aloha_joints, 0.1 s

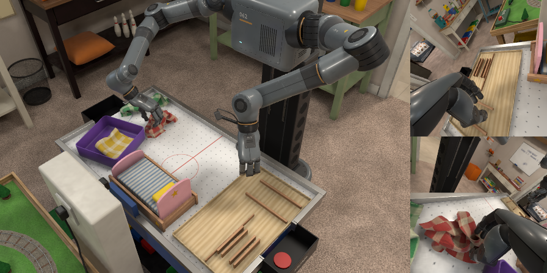R joints 35 66 -47 97 109 -79 -91, 471 -261 51, -1 1 -100, -45 89 1, 32, tips 17 22 123, 26 71 124, 6 71 125, -15 71 121. L joints 104 78 -125 133 63 -68 132, 488 241 150, -13 -16 -98, -62 -76 21, 24, tips 17 -26 124, 25 -67 125, 6 -67 125, -14 -68 121. Torso joints 630. Base. Camera 1137 750 1070, -50 -52 -69, -70 72 -4
[1.814, 1.355, -2.176, 2.318, 1.093, -1.183, 2.298, 0.25, 0.017, -0.026, 0.124, 0.025, -0.067, 0.125, 0.006, -0.067, 0.125, -0.014, -0.068, 0.121, 0.608, 1.152, -0.814, 1.685, 1.909, -1.378, -1.580, 0.34, 0.017, 0.022, 0.123, 0.026, 0.071, 0.124, 0.006, 0.071, 0.125, -0.015, 0.071, 0.121, 0.630, 0.000, 0.000, 0.000]

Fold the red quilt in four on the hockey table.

[1.814, 1.355, -2.176, 2.318, 1.093, -1.183, 2.298, 0.26, 0.017, -0.026, 0.124, 0.025, -0.067, 0.125, 0.006, -0.068, 0.125, -0.015, -0.068, 0.121, 0.612, 1.144, -0.818, 1.674, 1.908, -1.385, -1.579, 0.34, 0.017, 0.022, 0.123, 0.026, 0.071, 0.124, 0.006, 0.071, 0.125, -0.015, 0.071, 0.121, 0.630, 0.000, 0.000, 0.000]
